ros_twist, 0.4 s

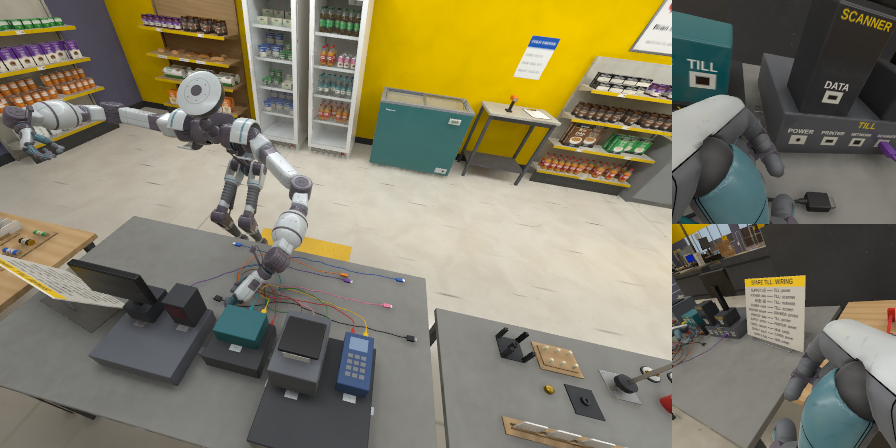R 563 -558 307, -21 73 -65, 96 27 0, 10, tips 24 36 133, 26 80 135, 9 54 92. L 933 459 42, 2 -72 -70, -100 -4 1, 10, tips 24 -37 134, 26 -80 135, 9 -55 93. Base. Camera 1447 922 1013, -74 -8 -67, -19 98 9

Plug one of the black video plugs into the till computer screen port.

right_twist: {linear: {x: 0.000, y: 0.000, z: 0.000}, angular: {x: 0.00, y: 0.00, z: 0.00}}
right_gripper: {position: 0.010}
right_thumb: {thumb_x: 0.000, thumb_y: 0.000, thumb_z: 0.000}
right_index: {index_x: 0.000, index_y: 0.000, index_z: 0.000}
right_middle: {middle_x: 0.000, middle_y: 0.000, middle_z: 0.000}
left_twist: {linear: {x: 0.002, y: -0.020, z: -0.009}, angular: {x: -0.01, y: 0.00, z: -0.04}}
left_gripper: {position: 0.016}
left_thumb: {thumb_x: 0.000, thumb_y: 0.011, thumb_z: 0.000}
left_index: {index_x: -0.002, index_y: -0.010, index_z: 0.000}
left_middle: {middle_x: 0.000, middle_y: 0.000, middle_z: 0.000}
cmd_vel: {linear: {x: 0.000, y: 0.000}, angular: {z: 0.000}}
